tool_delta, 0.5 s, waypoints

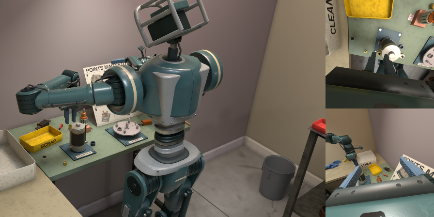R -152 746 1860, -91 7 -40, -41 -6 91, 110. L -322 895 1539, 0 100 0, 76 0 65, 22. Base. Camera 1891, 5 46 89, 99 -11 0

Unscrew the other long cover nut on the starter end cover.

R500500500 L500498528500500499500 B500500500
